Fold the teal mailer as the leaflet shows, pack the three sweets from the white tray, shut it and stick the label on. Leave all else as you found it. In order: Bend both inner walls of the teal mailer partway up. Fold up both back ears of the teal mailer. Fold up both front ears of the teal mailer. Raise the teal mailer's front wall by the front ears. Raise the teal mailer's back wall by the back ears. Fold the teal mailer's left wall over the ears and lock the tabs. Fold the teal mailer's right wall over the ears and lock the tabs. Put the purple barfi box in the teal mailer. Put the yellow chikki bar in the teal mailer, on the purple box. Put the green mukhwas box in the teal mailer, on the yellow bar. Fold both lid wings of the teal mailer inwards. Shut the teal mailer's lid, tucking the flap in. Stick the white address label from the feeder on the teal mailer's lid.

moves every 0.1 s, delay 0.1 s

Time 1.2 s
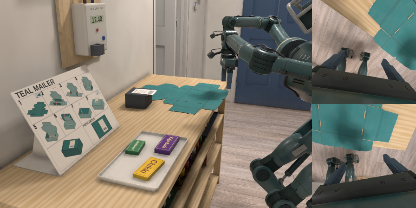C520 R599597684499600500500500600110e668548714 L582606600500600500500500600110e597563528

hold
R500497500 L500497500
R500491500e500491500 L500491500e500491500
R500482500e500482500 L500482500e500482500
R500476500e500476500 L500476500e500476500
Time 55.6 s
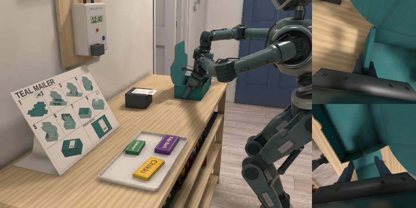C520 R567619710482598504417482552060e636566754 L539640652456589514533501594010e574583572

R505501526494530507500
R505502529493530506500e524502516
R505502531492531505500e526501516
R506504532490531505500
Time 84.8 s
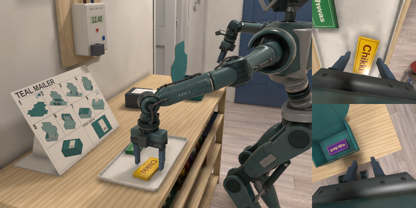C520 R593600700470594517549500587040e672559731 L497639471500600499589500454078e565565492

hold
hold
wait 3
L500500499
hold
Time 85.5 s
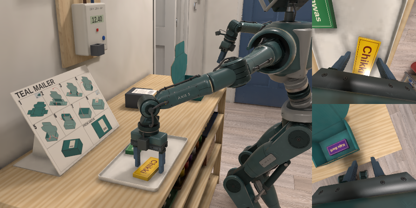C520 R593600700470594517549500587040e672559731 L496640471500600499589500454078e565565493

hold
hold
L500500500501500500472
L501500501
hold
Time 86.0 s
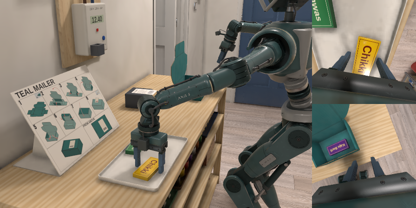C520 R593600700470594517549500587040e672559731 L497640471500600500589500454067e565565493

hold
hold
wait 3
L500492500
L500479500
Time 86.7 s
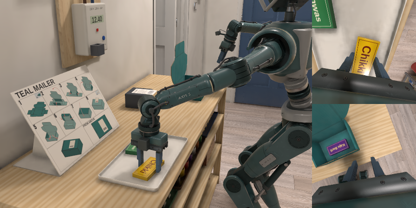C520 R593600700470594517549500587040e672559731 L497640471500600500589500454055e565565492

L500466501
L501460504
L503462512
L506470523
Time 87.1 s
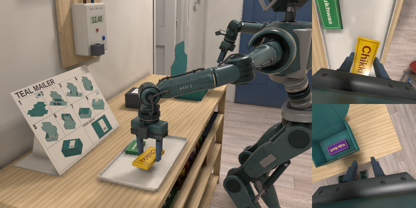C520 R593600700470594517549500587040e672559731 L497628472500600500589500454055e568562490

L510480537500500500500
L514488547500499500500
L516493555
L517496557501499500500
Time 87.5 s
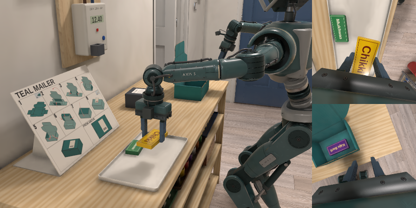C520 R593600700470594517549500587040e672559731 L501619486500600500589500455055e575557486

L517496557501499500500e504500497
L517496557e500503499
L517495559501499499500
L516496558501498499500
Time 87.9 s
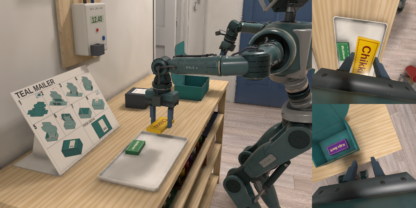C520 R593600700470594517549500587040e672559731 L509617512499600500590500456055e577557485

L517496558
L517496558
L517496558501499500500
L516496557
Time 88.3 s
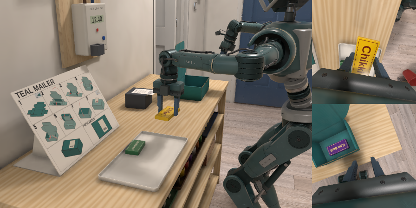C520 R593600700470594517549500587040e672559731 L515615536500600500591500458055e570559489

L517496557
L517495557500499500500e470507524
L517495557e470507527
L517495558501499500500e469507532
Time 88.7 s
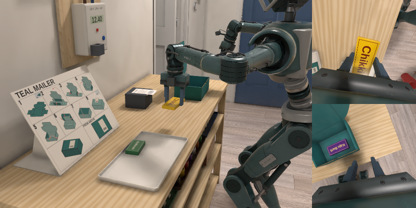C520 R593600700470594517549500587040e672559731 L522613560500600499591500459055e559563498

L517496557501499499500e469506536
L517495557e470507540
L517495557500499500500e471506545
L518495558501498500500
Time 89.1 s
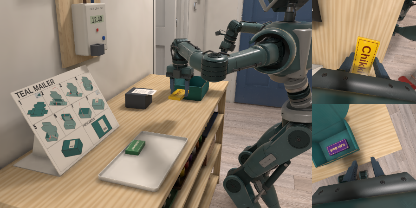C520 R593601700470594517549500587040e672559731 L528612581500600500592500460055e549565510

L517496557
L517497557
L517498556500499500500
L517499556
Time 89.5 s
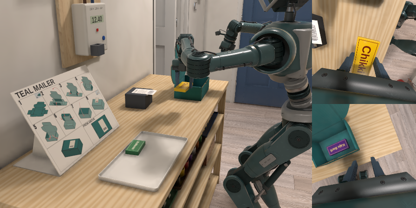C520 R593600700470594517549500587040e672559731 L535610608500600500592500462055e537568538

L517501557501499500500
L517503557501499500500e498499556
L516504556
L516504556500499500500
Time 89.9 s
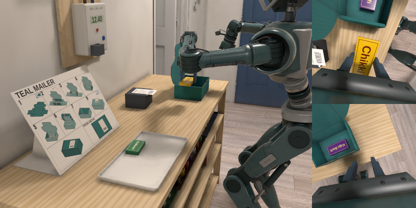C520 R593600700470594517549500587040e672559731 L542611631500600500593500463055e536568562

L516506557
L515507557501498500500
L515507557
L515507556501499500500
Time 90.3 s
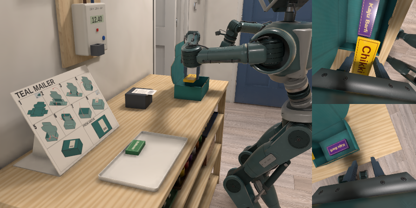C520 R593600700470594517549500587040e672559731 L548613655500600499594500466055e542568585

L514506551
L511506543501499500500
L507504529
L503502513
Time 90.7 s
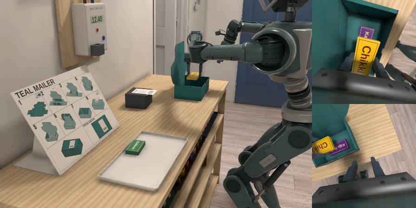C520 R593600700470594517549500587040e672559731 L553616674500600499594499466055e551568600

hold
hold
hold
hold
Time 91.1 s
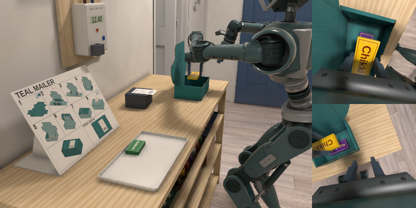C520 R593600700470594517549500587040e672559731 L554616677500600500594500467055e553568603

L499510500e500500501
L498520501e502507502
L499529501e503514501
L500532500e503517501
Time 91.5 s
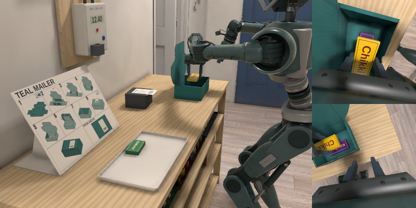C520 R593600700470594517549500587040e672559731 L553622677501600500594500467055e554571603

L500531500e503514500
L500527500
L500519500
L500513500
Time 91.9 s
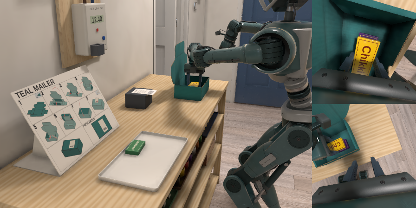C520 R593600700470594517549500587040e672559731 L553634677500600500594500467055e555576603

L500505500
hold
hold
L500500500500500500521
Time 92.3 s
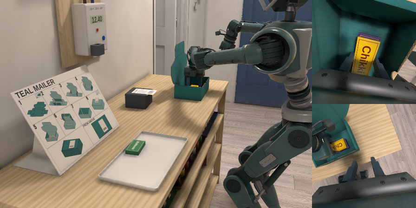C520 R593600700470594517549500587040e672559731 L553636677500600500594500467055e555577603

hold
hold
hold
hold
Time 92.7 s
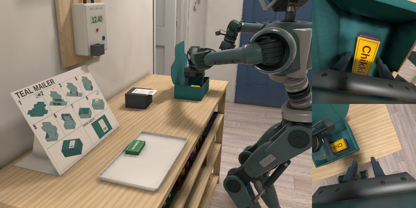C520 R593600700470594517549500587040e672559731 L553636677500600500594500467076e555577603

hold
L500498500
L500486500
L500472500
L500459500
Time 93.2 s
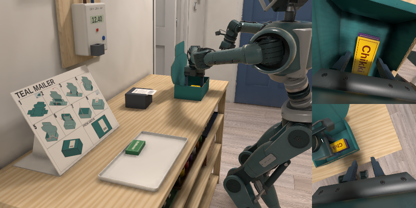C520 R593600700470594517549500587040e672559731 L553634677500600500594500467076e555576603

L499454498
L496458489
L493468477e482484480
L489481462499499500500
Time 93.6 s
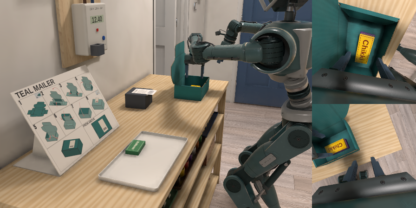C520 R593600700470594517549500587040e672559731 L553615674500600501594500467076e550567598

L486491451
L485496445500499500500
L484497443500499500500
L484498443
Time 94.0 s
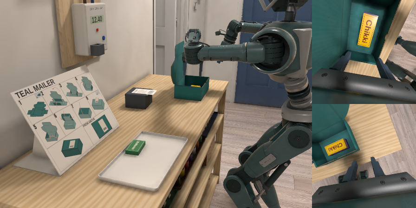C520 R593600700470594517549500587040e672559731 L547611654499600501595501468076e539568578

L484498444499499499500e487499445
L483498444
L482499444499499500500
L480500444499499500500
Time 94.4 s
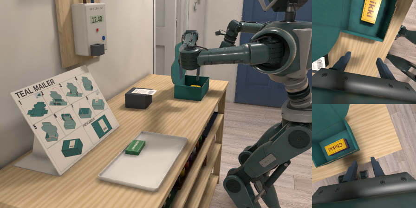C520 R593600700470594517549500587040e672559731 L541610631500600500595500469076e536568554

L479500446
L477500446500499499500
L475501446500499500500
L474502447499499500500
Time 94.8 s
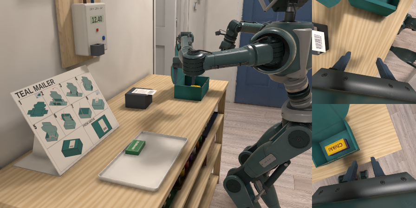C520 R593600700470594517549500587040e672559731 L532610608500600501596500470076e539568532

L474503448499499500500
L473502448e518493458
L473502448e519491462
L473502448499499500500
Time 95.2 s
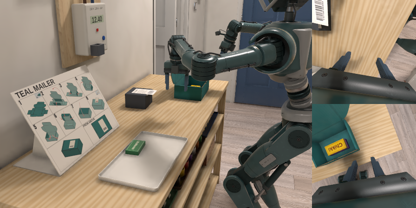C520 R593601700470594517549500587040e672559731 L522610586500600501596500471076e546565514

L472503447
L472503448
L473502448
L473502448500499501500
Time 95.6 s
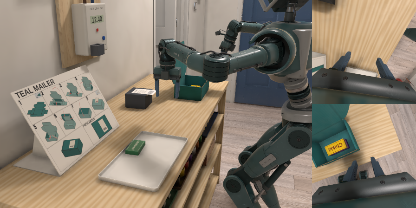C520 R593600700470594517549500587040e672559731 L510612564501600500596500472076e554564503

L473502448
L473503447499499500500
L473503448499499500500
L473503448
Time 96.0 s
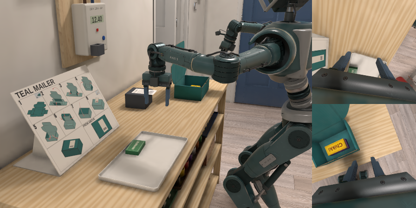C520 R593600700470594517549500587040e672559731 L501612545500600501596500473076e559563498

L473502448
L473502448
L474503449499499500500
L477509456e491499508
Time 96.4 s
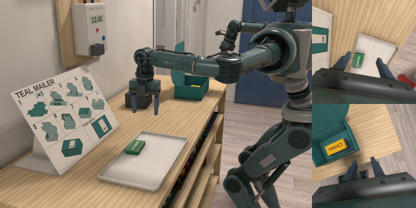C520 R593600700470594517549500587040e672559731 L489613520500600501597500474076e559563498

L481515464
L489523479
L496528492
L499520500
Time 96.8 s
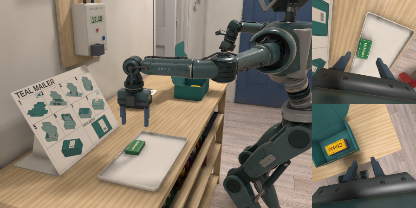C520 R593600700470594517549500587040e672559731 L483621507501600500597500475076e556564501

hold
hold
hold
hold
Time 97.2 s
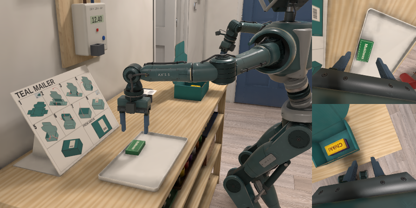C520 R593600700470594517549500587040e672559731 L482624507500600500597500475076e556565501

hold
L505508499499499498492
L510517497499498495500
L514524496498498493500
L514525496498499493500
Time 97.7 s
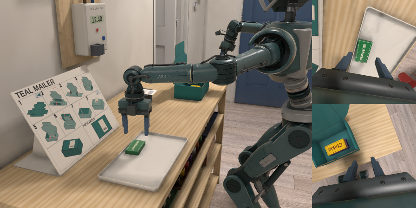C520 R593600700470594517549500587040e672559731 L484627507503600499597497476068e556566501

L510521498499499495500
L504514499
L500507499
hold
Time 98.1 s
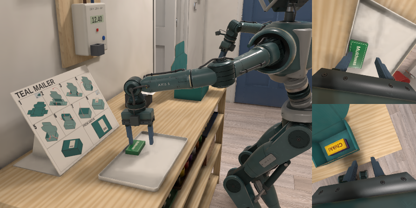C520 R593600700470594517549500587040e672559731 L488636506510599498597490478067e556568502

L500502500
hold
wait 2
L501502500
L505502499
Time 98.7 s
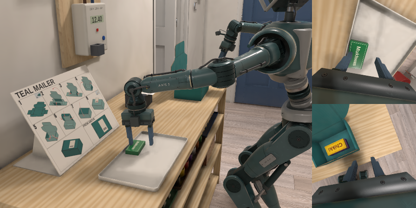C520 R593600700470594517549500587040e672559731 L488636506510600498597490478068e556568502

L509501498
L511501496
L511501497
hold
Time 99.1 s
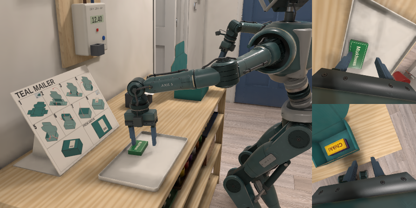C520 R593600700470594517549500587040e672559731 L491636505510600498597490478068e558567499

L503501499
L501501499
hold
L500500500500500500500
L501497499
L500494499
